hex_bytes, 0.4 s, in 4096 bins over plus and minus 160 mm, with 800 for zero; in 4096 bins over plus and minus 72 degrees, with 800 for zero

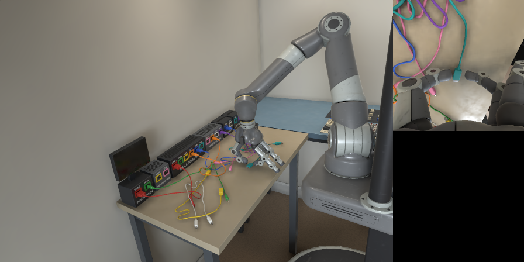R 152 641 1066, 2 100 -1, 83 -2 -55, 27, tips 0 -26 158, 30 122 159, 0 24 160, -30 125 157. Base. Camera 653, -5 40 92, 99 13 0

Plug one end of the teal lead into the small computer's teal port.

7FD8008728028017F7D2C800800800800800800800800800800800800800800800
